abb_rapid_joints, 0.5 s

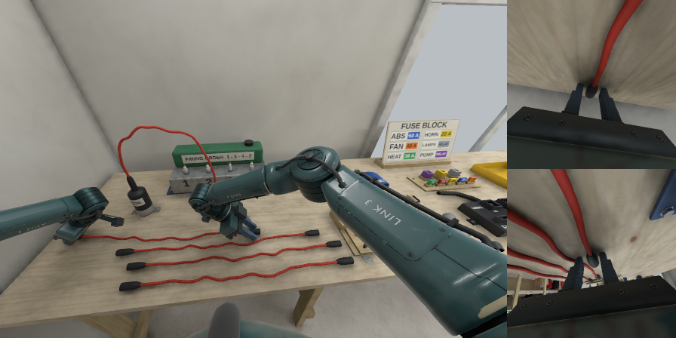R joints 88 -9 -121 64 -87 101 -13, 450 -53 16, -6 -64 -77, 100 -10 1, 30. L joints 82 56 -109 80 -130 81 -61, 508 515 16, 9 65 -75, -99 14 0, 30. Torso joints 338. Base. Camera 116 -12 503, 81 -11 -58, -13 -99 0
T_ROB_R: MoveAbsJ [87.8,-8.9,-120.5,63.6,-87.1,101.1,-12.7], vmax, fine, tool0;
T_ROB_R: g_MoveTo 29.6;
T_ROB_L: MoveAbsJ [82.4,56.0,-109.0,80.3,-129.6,81.4,-60.6], vmax, fine, tool0;
T_ROB_L: g_MoveTo 30.0;
Set_torso [337.7];
Set_base [0.0,0.0,0.0];

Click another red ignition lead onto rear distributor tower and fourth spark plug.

T_ROB_R: MoveAbsJ [87.7,-9.1,-120.6,63.1,-87.2,101.1,-13.0], vmax, fine, tool0;
T_ROB_R: g_MoveTo 0.0;
T_ROB_L: MoveAbsJ [82.2,56.0,-109.0,79.9,-129.2,80.8,-60.8], vmax, fine, tool0;
T_ROB_L: g_MoveTo 0.0;
Set_base [-0.1,0.0,0.0];
